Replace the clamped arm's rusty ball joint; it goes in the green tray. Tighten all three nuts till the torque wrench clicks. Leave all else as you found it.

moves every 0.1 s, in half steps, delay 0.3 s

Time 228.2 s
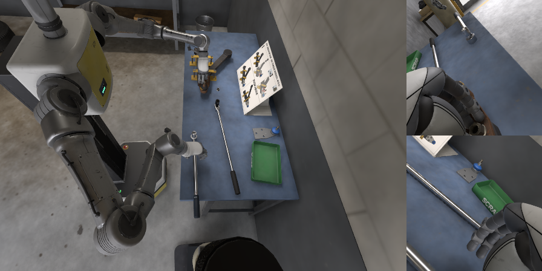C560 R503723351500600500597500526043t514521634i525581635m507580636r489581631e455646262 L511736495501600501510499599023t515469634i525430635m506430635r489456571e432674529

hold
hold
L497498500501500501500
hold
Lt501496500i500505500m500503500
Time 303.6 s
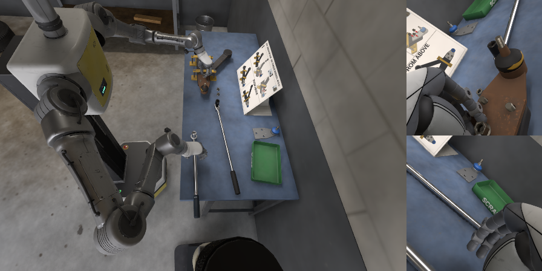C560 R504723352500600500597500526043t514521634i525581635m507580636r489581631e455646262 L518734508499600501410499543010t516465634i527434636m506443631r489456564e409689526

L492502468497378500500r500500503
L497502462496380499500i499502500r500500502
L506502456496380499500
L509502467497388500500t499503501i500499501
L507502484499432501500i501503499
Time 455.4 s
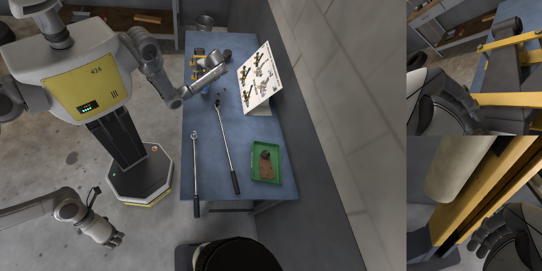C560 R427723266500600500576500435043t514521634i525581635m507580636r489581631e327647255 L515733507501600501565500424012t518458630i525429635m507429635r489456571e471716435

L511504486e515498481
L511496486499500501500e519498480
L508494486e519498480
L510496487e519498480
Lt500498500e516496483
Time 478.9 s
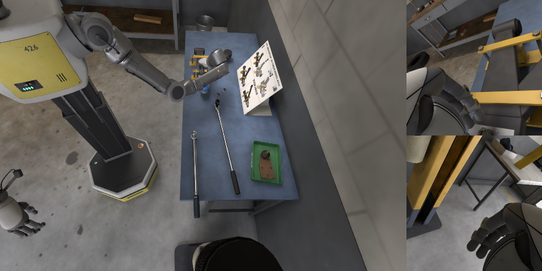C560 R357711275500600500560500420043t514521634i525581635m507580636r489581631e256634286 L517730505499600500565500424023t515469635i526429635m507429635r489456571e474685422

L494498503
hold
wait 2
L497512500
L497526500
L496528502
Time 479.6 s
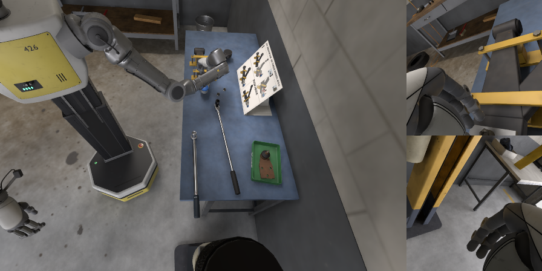C560 R357711275500600500560500420043t514521634i525581635m507580636r489581631e256634286 L517730505499600500565500424023t515469635i526429635m507429635r489456571e474685422

L497518503
L497510503
hold
hold
Lt500501499
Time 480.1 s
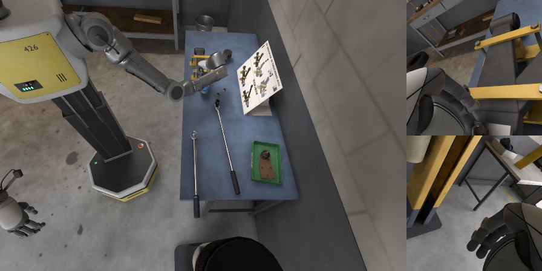C560 R357711275500600500560500420043t514521634i525581635m507580636r489581631e256634286 L517735505499600500565500424023t515469635i526429635m507429635r489456571e473686423

Lt501497500i499502500m500501500
Lt501494500i499505500m500504500
L499500501500502500500t501496500i500505500
L499500501500504500500t501494500i500505500m500504500
L496500502500506500500t501495500i500505500m500504500
L496500502500512500500t500495498i499503499m500501499
L497502500500524500500t501493498i499503499m500502499r500500498
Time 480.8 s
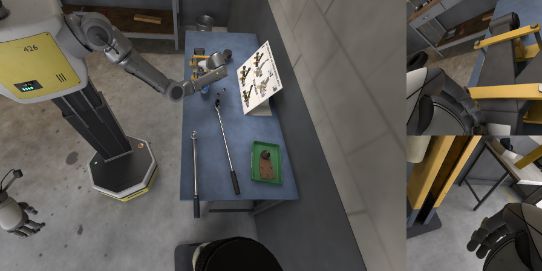C560 R357711275500600500560500420043t514521634i525581635m507580636r489581631e256634286 L517735505500600500564500423016t516466634i526434636m506433635r489456571e473686423

L497502500500560500500t501489497i499506498m500504499r500500497
L496502502500594500500t501489497i499507498m500505499
L493500502501614499500t501488497i499507498m500505499r500500497
L492500503501620499500t501487497m500506498r500500497
L492500503501620499500t501487496i499506498m500507497r500500497
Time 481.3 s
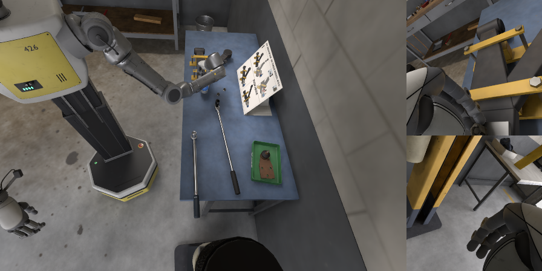C560 R357711275500600500560500420043t514521634i525581635m507580636r489581631e256634286 L517736505500600499539500408011t516463634i525437635m507435635r489456569e464693419

L493502504500618500500t501486495r500499497e390538564
L495502506499618499500t500490497i500504499m500505498r500499497e390528594
L495500506499620499500t500491497r500499497e396512616
L495500506499620499500t500488497i499505499m499506498r500499497e409494631
L496502507497620497500t500488496e428476641
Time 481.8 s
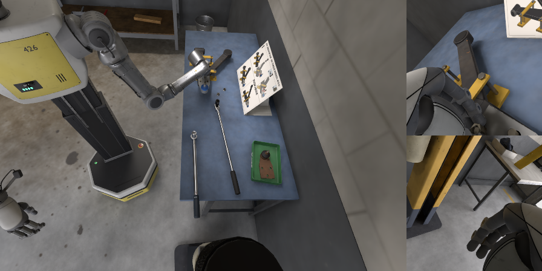C560 R357711275500600500560500420043t514521634i525581635m507580636r489581631e256634286 L517736505499600500441500420010t516462634i525437635m507436635r489456565e438704431

L497502506497620497500t500488496r500499498e452458644
L497502506497620497500t500489497i499504499
R500498503 L497502506497618500500t500490497m500505498r500499499e508430631
L499502507497618500500t500492498i500503499m500504498
L500502506497620500500t500493498i500502499e565418597
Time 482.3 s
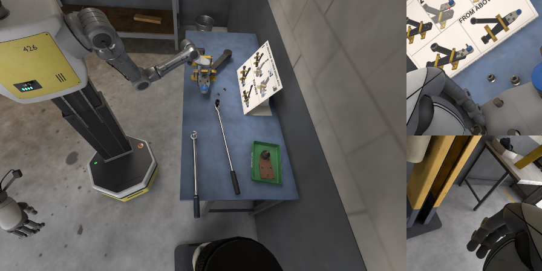C560 R356711275500600500560500420043t514521634i525581635m507580636r489581631e256634286 L517736505499600501401499511010t516463634i525437635m506436635r489454561e423696465

L499502504497620500500t500493498r500500501
L500502503497618500500t500492498i500503499
L501502501497618500500t500491497i499504499m500505498
L501502501499620501500t500488497m500506498
L501500501499612501500t500488496r500500499e609414507
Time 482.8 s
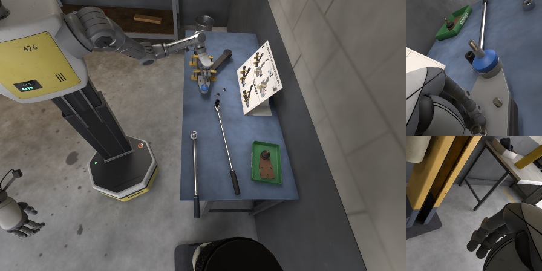C560 R356711275500600500560500420043t514521634i525581635m507580636r489581631e256634286 L516736506500600501460499591010t516463634i526437635m506436635r489453561e439676488

L500500503499572501500t500488497
L500500503500530500500t499491497i500501499m500503498
Lt499492498i500503499m500504498
Lt499493498i500503499
Lt499494498m500504498
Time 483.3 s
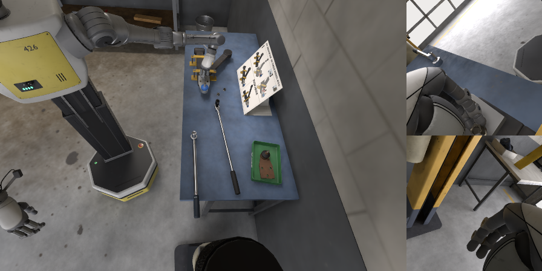C560 R357711275500600500560500420043t514521634i525581635m507580636r489581631e256635286 L517736506500600499540501591010t516463634i525437635m506436635r489453560e459661490

Lt500498500i500501500m500501500
L499500499500496500500t500501500i500499500m500499500
L499500499500488500500
L497502500500474500500i500498500m500499500
L499502501500440500500t500501500i500498500m500499500e443520520
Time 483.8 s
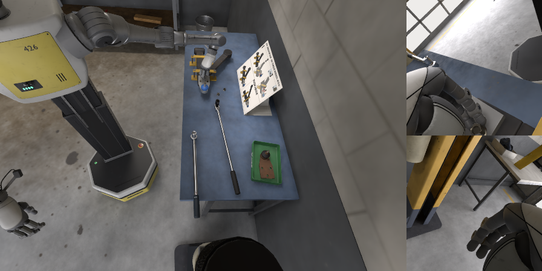C560 R356711275500600500560500420043t514521634i525581635m507580636r489581631e256634286 L517736506500600500541500591011t516463635i526437635m506435635r489453560e459661490

L497502500500406500500t500503500i500496500m500496500
L496502502500386500500t499506499i500493500m500494500r500501503
L494502503500382497500t499504500i499492501m500493501r500501506
L494502503500380497500i499492501m500494501e373576471
L497502500500380497500r500501506
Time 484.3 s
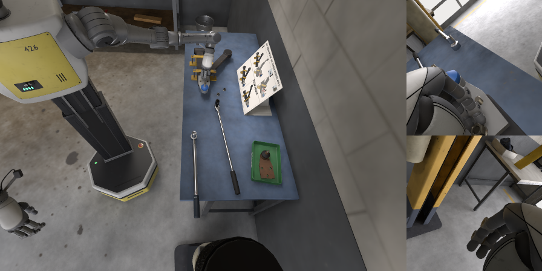C560 R357711275500600500560500420043t514521634i525581635m507580636r489581631e256635286 L517736506499600500493500600016t516466635i526434635m506433635r489453560e442668494

L499502499500380497500r500501505e406584425
L499502499501380499500m501499500r500502504
L497502497501380499500i501499500m501500500r500501503e461586384
L499502499503382497500i501500500
L500504497503382497500t500499499e525574354
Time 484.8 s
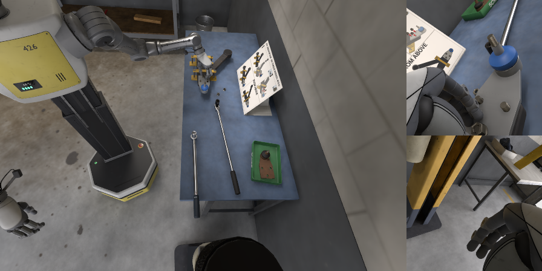C560 R356711275500600500560500420043t514521634i525581635m507580636r489581631e256635286 L516736506499600500410499543027t515469635i525426636m506426635r489455569e416687481

L501502496503382500500t500494498i500503499m499502499r500500499
L501504496501380501500t501490498i499505499m499504499r500500497
L500502497503380503500t501488497i499506499m499506498
L500502500503380503500t501489497i499505499m500505498r500500497
L501502499503380503500t499507501i501499501m500500501r500500503
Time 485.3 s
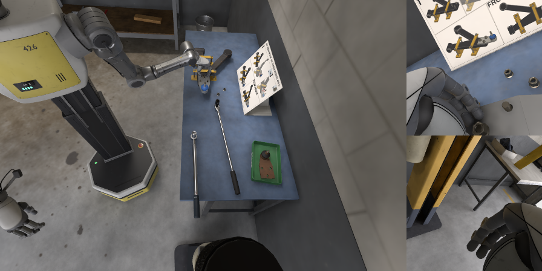C560 R356711275500600500560500420043t514521634i525581635m507580636r489581631e256634286 L516735506500600498417499444023t516466633i526427635m507427635r489456571e424703447

L503502500503380503500t498509502
L504500501503382506500t498510502i501496502
L503500503502382504500t499505501
L503502500502388504500i500499500
L501502499502426504500i500501500
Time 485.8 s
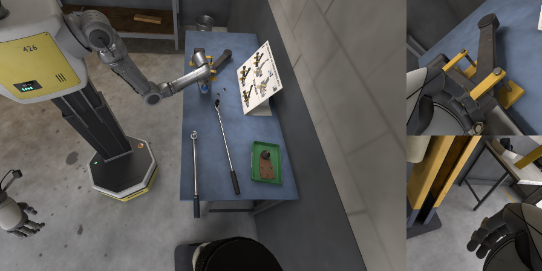C560 R356711275500600500560500420043t514521634i525581635m507580636r489581631e256634286 L516736505502600499507499400022t515468634i526430635m506430635r489456571e452699427

hold
Lt500499500i500501500
hold
Lt500497500i500504500m500501500
Lt501494500i500506500m500505500
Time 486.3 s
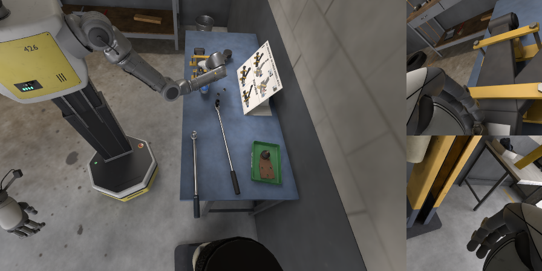C560 R356711275500600500560500420043t514521634i525581635m507580636r489581631e256634286 L517736505500600500565500424025t515471635i526429636m506430635r489456572e468690428

L496502502500502500500i500506500
Lt501493499i500505499m500505500
L497502503500504500500t501494499i500502499m500504500
L499502501500512500500t501492498i499505498m500502499r500500499
L497502500500526500500t501493498r500500497
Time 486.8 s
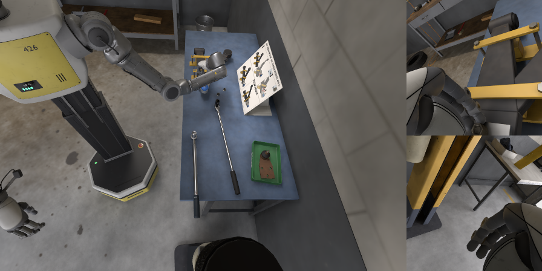C560 R356711275500600500560500420043t514521634i525581635m507580636r489581631e256634286 L517735505500600500564500423016t516467635i526435636m506434635r489456572e468690428

L496502502500558500500t501491498i499506499m500502499
L496502502500592500500t500492498m500503499r500500497
L496502502500610500500t500491497i499507498r500500497e387556506
L494502500500616500500t501489497i498507498m500504499r500500497
L494502503500616500500t501487496i498508497r500500497
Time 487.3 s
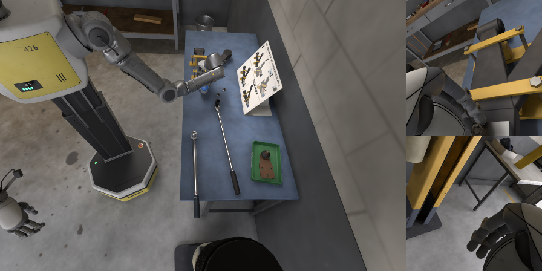C560 R357711275500600500560500420043t514521634i525581635m507580636r489581631e256634286 L517736505500600500539500408011t516464634i526437635m506437634r489456569e457696427

L494502503499616499500t501487496i498509497m500504498r500499497
L494502503499616499500t501486496r500499497e388508590
L494502503499616499500t501487496r500499497
L494502503497616497500t500487496r500499497
L496502504496616499500t500488496
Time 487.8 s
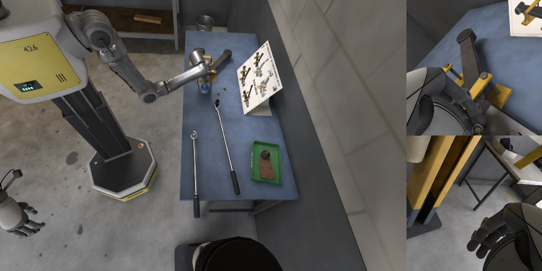C560 R356711275500600500560500420043t514521634i525581635m507580636r489581631e256634286 L517736506499600500443500418009t516463634i526437636m506438634r489456564e430704440

L496502504496616499500t500488497m500503499r500499498e452438642
L496502504497616500500t500489497i499508498r500499499
L497502503497616500500t500489497e512420621
L497502503497616500500t500490497
L497504503496616499500t499492497i498507498m500502499e572420581
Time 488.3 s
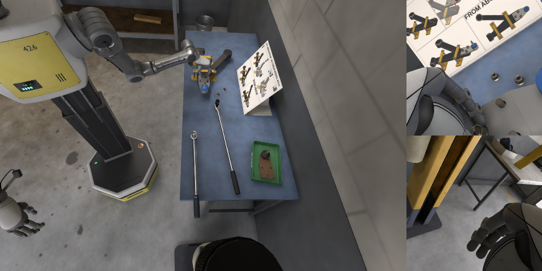C560 R356711275500600500560500420043t514521634i525581635m507580636r489581631e256634286 L517736506499600501400499505009t516462634i526437636m506438635r489454561e415692474

L497504500497616500500t499493498i498507498m501501500
L496504499499616501500t499494498i498507498m501500500
L496504502499608501500t499494498
L497502503497570503500t499493498m500499500
L497502503499530501500t499493498r500500501
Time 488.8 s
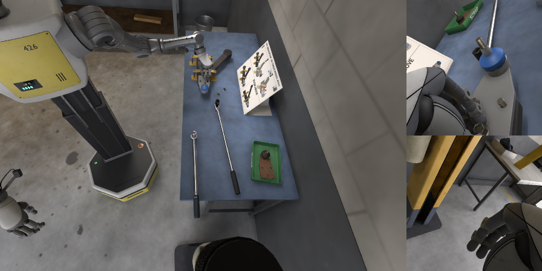C560 R356711275500600500560500420043t514521634i525581635m507580636r489581631e256634286 L517735506501600501451500587010t516463634i526436636m506438635r489454560e433672494

Lt499493498
L494502503501502501500t499492498i499508498m500501500
Lt499491497i499509497m500502499r500500499
Lt499491497
L496502502500504500500t499492498
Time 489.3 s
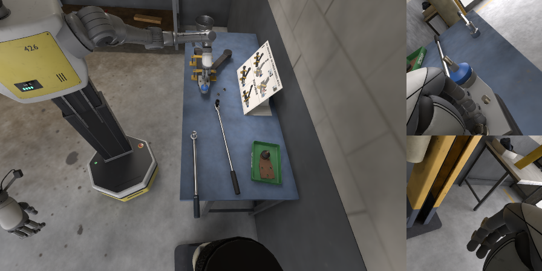C560 R357711275500600500560500420043t514521634i525581635m507580636r489581631e256634286 L517735506501600499490501599010t516463634i526436636m506437635r489454561e444666494

L496502502500524500500t499492498
L496502502500548500500t499491497
L496502502501570501500t499490497
L496502502501576501500t499490497m501501500
L499502501500554500500t499489497m500503499
